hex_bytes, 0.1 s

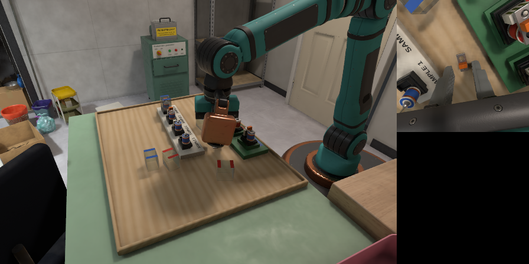R 46 385 574, 0 100 0, 100 0 6, 28. Camera 1263, 0 54 84, 100 0 0

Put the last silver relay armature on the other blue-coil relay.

8007FA826800800800BF0
